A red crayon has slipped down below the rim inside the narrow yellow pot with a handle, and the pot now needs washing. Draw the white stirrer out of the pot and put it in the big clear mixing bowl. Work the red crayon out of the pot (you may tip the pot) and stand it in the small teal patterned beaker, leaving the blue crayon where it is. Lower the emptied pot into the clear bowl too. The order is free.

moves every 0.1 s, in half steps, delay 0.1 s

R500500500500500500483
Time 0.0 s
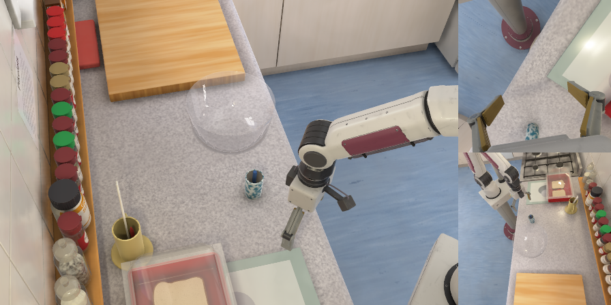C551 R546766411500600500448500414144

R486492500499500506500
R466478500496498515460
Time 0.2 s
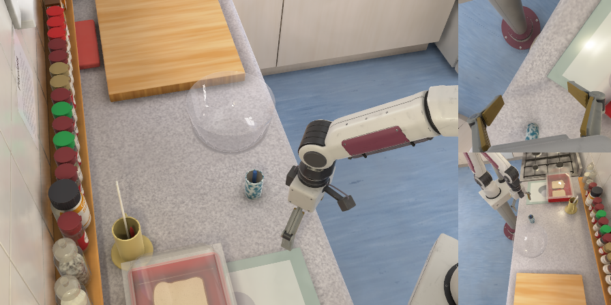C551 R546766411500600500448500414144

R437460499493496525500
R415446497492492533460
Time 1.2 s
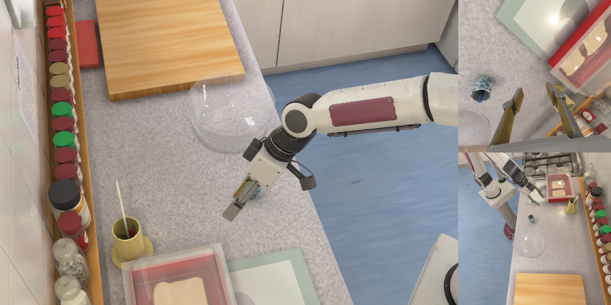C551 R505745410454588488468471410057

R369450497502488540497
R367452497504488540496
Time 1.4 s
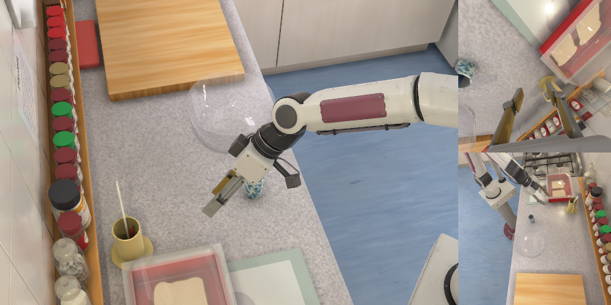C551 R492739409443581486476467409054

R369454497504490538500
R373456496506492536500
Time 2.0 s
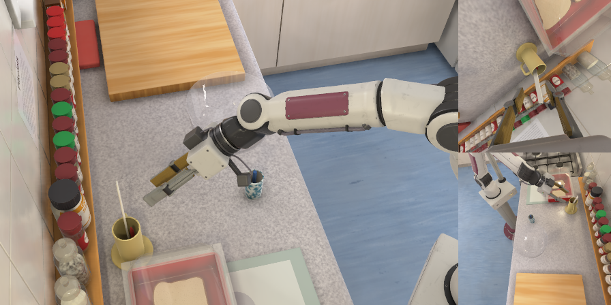C551 R464730409424564485491467406053

hold
hold
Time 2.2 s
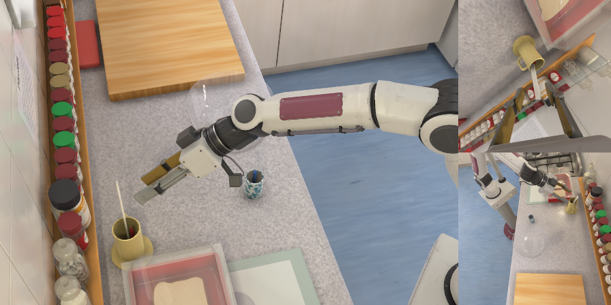C551 R462729409423562485492468406053

hold
hold
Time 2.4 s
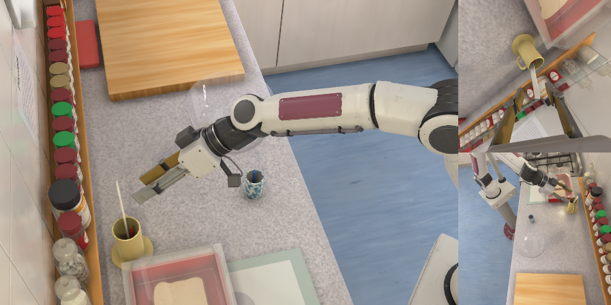C551 R462729408423562485492468406053

R479520496500498500492
R457536493500498500486
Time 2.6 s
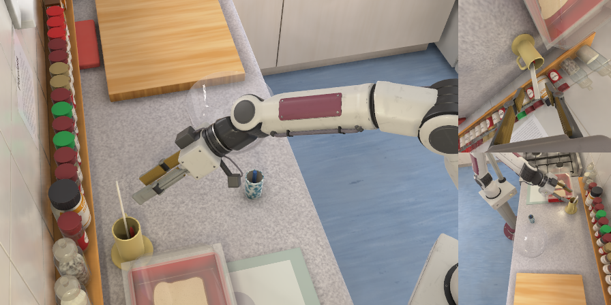C551 R462729408423562485492468406053

R440552489
R438548487500500502483
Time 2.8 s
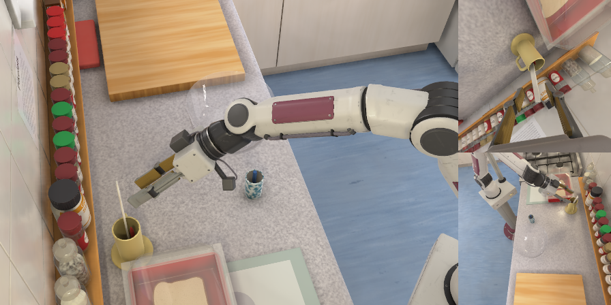C551 R458732408423562485493467406053

R447542490
R459534491
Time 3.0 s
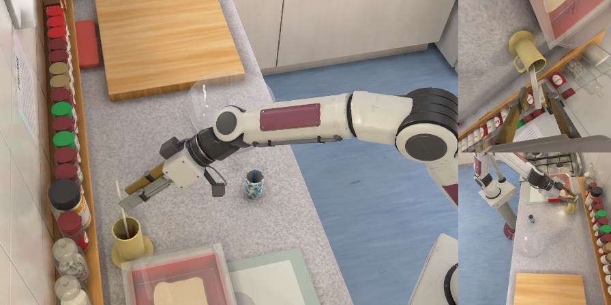C551 R453736407423562485493468406036

R473520495
R488510497
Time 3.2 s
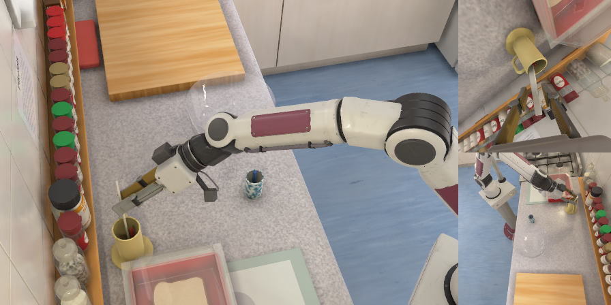C551 R449739406423562485493468406036

hold
R500502500500500500464
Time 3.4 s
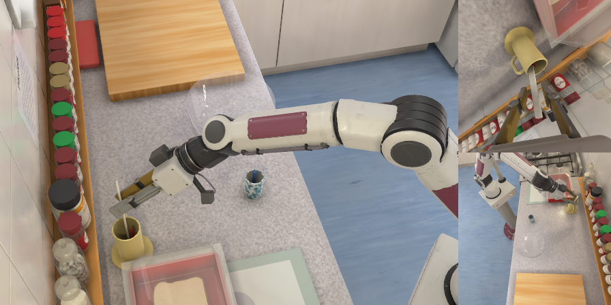C551 R448740406423561485493468406036

hold
hold
hold
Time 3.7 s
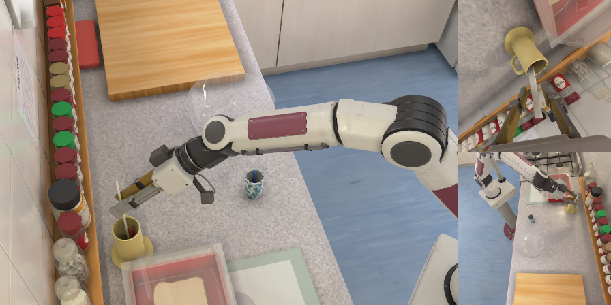C551 R448740406423561485493468406036

hold
hold
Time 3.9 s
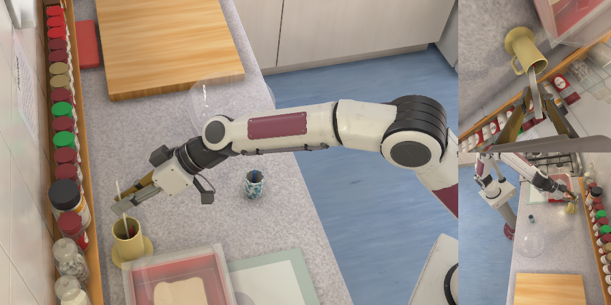C551 R448740406423562485493468406015

R500496500
R500480500
R500460500
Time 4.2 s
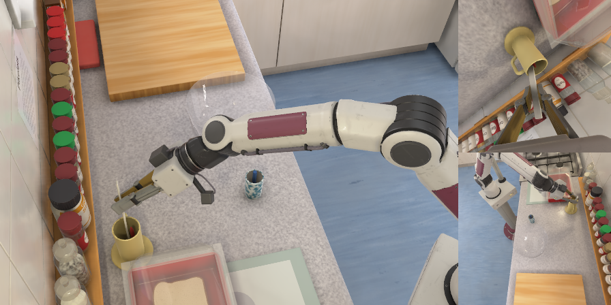C551 R448740406423562485493468406015

R500438500
R500422500
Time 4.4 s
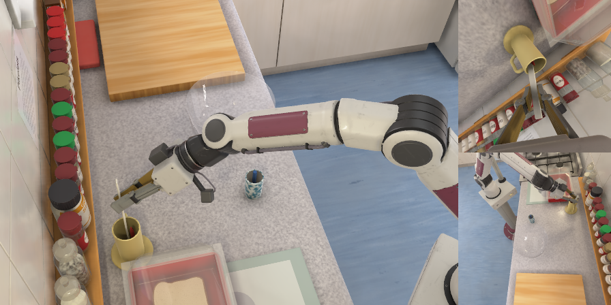C551 R448737406423562485493468406015

R500406500
R500400500
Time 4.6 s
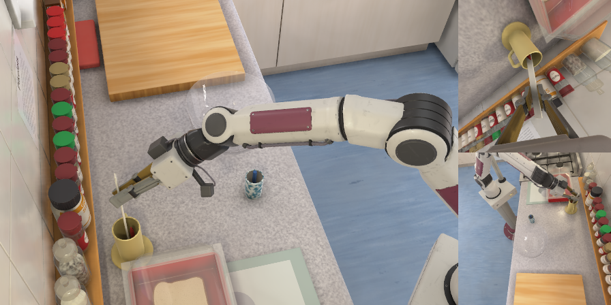C551 R448732406423562485493468406015

R500402500
R500412500
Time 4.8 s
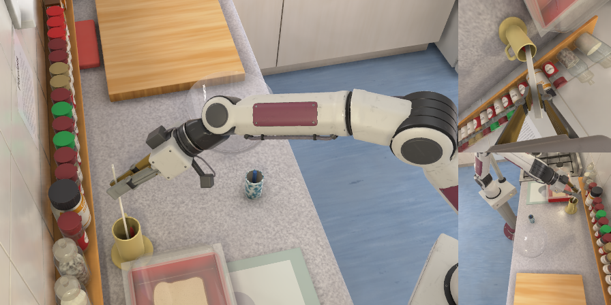C551 R448724406423562485493468406015

R500440500
hold
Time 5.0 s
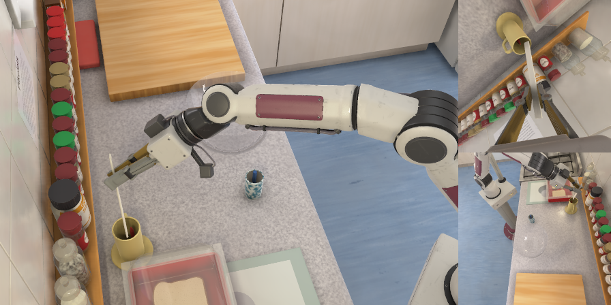C551 R448714406423562485493468406015

hold
hold
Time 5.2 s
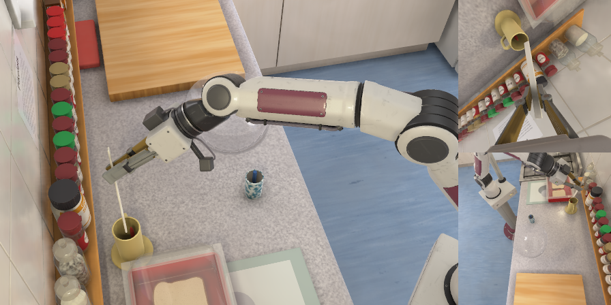C551 R448712406423562485493468406015

hold
hold
R515494528496506498500
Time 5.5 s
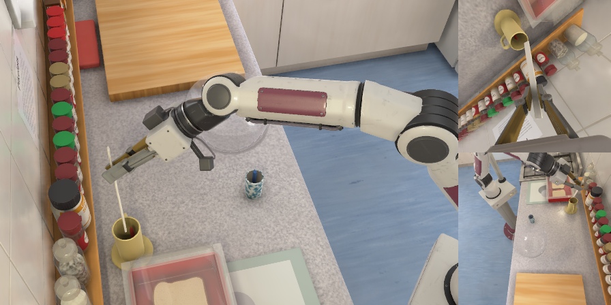C551 R448712406423562485493468406015

R533486559494512497500
R553478593489518495500
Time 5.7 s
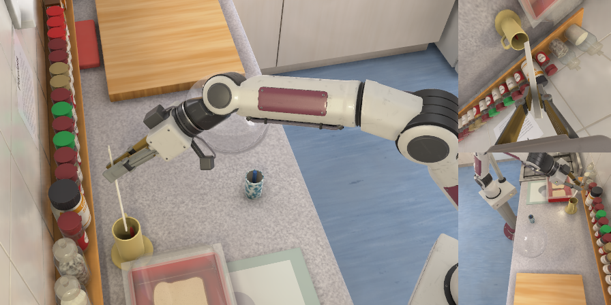C551 R449712408423562486491467406015

R562476606489520495500
R565476615487524493500
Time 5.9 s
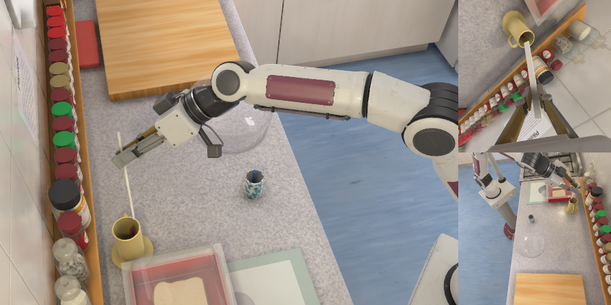C551 R455709418423562488484463408015

R568474617487524495500
R568474619487526495500
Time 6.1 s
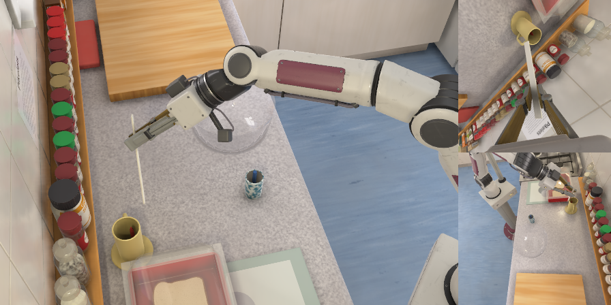C551 R460707427423563491478460411015

R568474619488526497500
R568476619488526497500
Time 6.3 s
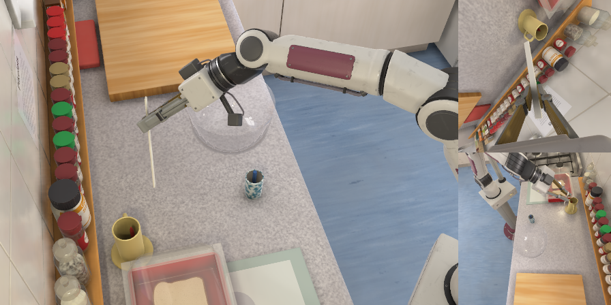C551 R465705435423563494473458413015

R568480621488526497500
R570482621488526497500
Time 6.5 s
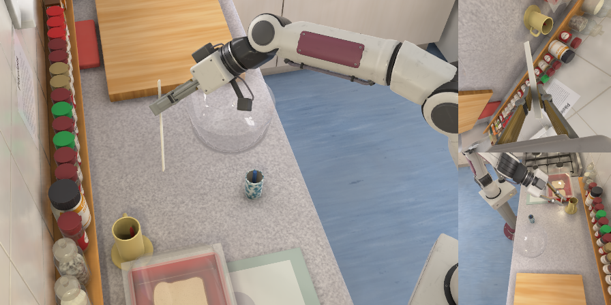C551 R470704445423564497466455417015

R570486621490526497500
R570492621488526497500
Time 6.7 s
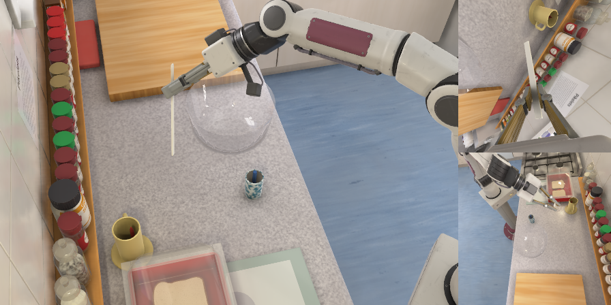C551 R478702457423564501458452423015

R568496621488526497500
R568504621486526498500
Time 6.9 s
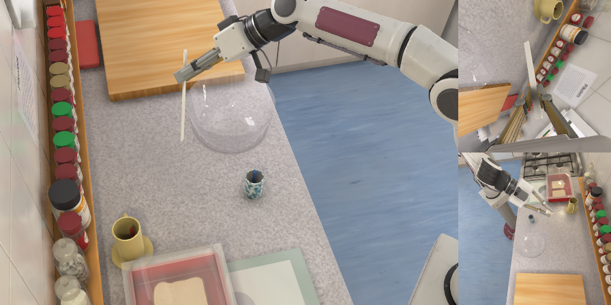C551 R482701465424565503454450427015

R568510619486524498500
R568524619485524496500
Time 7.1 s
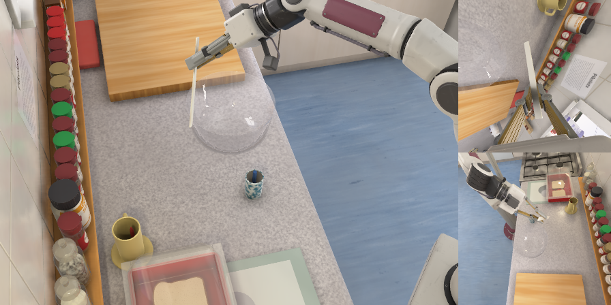C551 R487702475425566506449447432015

R567534615485524496500
R565552609483524494500
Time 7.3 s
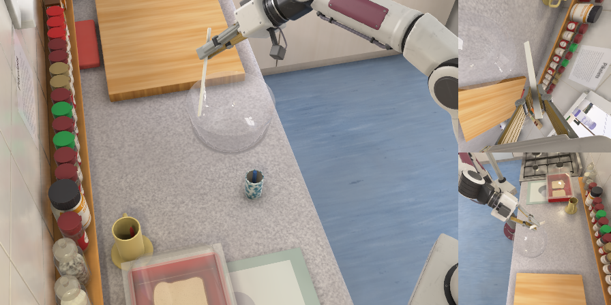C551 R494704487426567509443445440015

R560568604481522494500
R555584592479522492500
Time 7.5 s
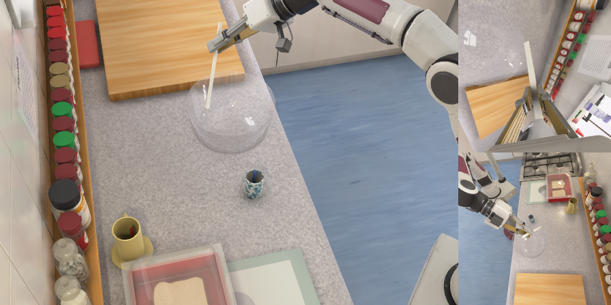C551 R500709496428569510438443447015

R549598579479520492500
R536612550481520492500
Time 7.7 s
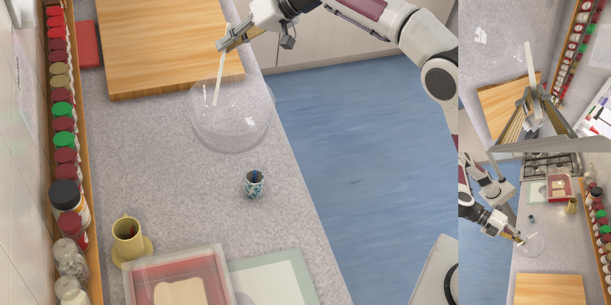C551 R504717503430571510434441454015

R525626523485516492500
R509626493489514491500
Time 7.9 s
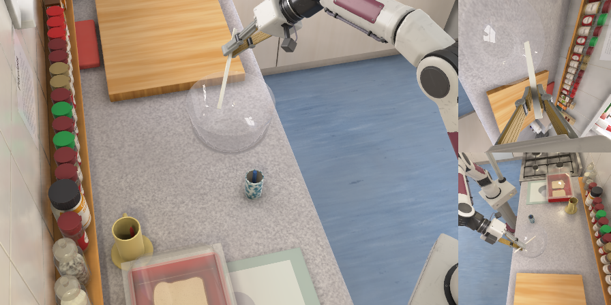C551 R506727506432573509430440461015

R499620476491510491500
R495602470495506492500
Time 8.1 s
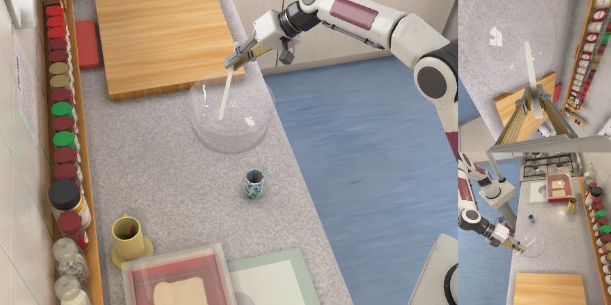C551 R507735505434574510428440464015

R493586475495504494500
R496562484498502496500
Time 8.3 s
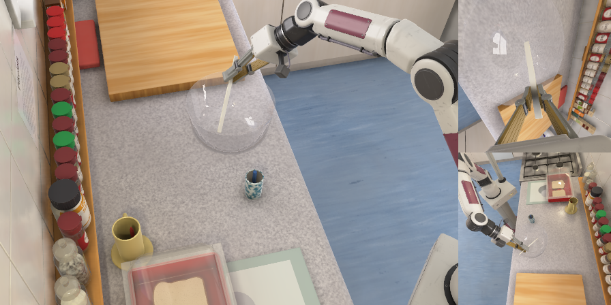C551 R506743503435576510426441466015

R499544492500502498515
R500524496500500498500
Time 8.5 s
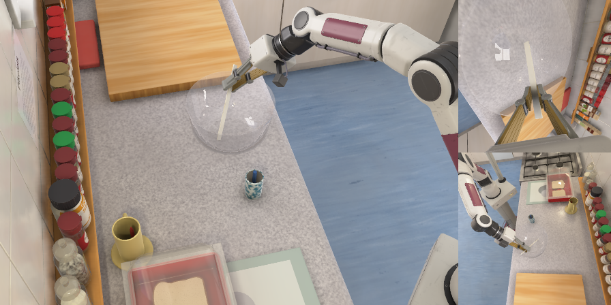C551 R506748501436576509426442467015

R500512498
hold
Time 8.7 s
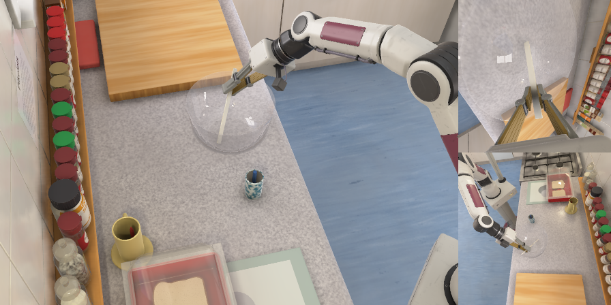C551 R506750501436577510425442467015

hold
hold
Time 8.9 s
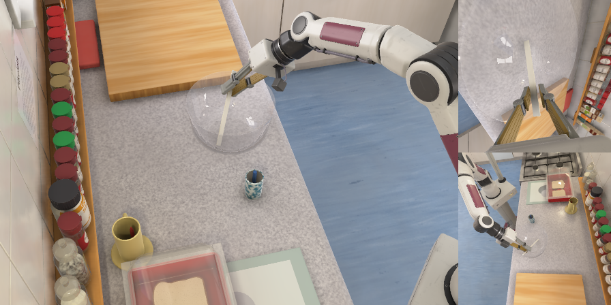C551 R506751501437577510425442467029

hold
hold
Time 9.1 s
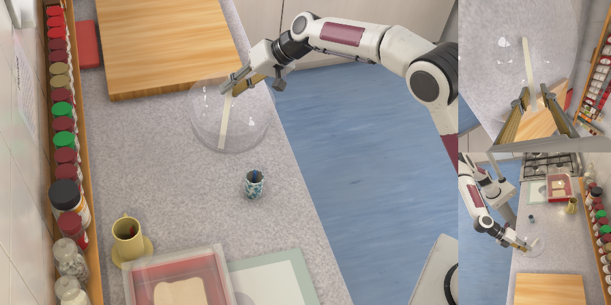C551 R506751501437577509425442467030

R502496500
R516478498
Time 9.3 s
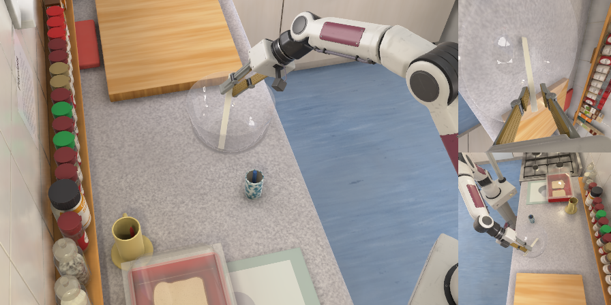C551 R506751501437577509425442467030

R529456493500500500503
R542432477502498498500
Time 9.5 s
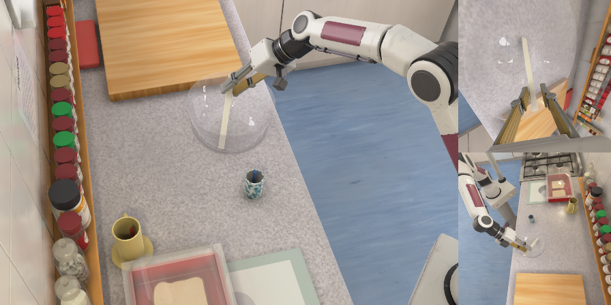C551 R508748501436577510425442467030

R539424457503496494500
R522430425507492489500
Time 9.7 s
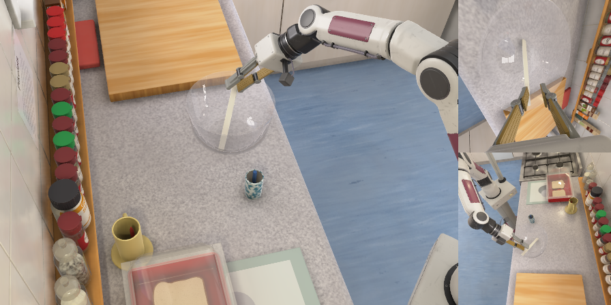C551 R510743499437577510425443466033

R499448398510488485500
R480464377514484482500
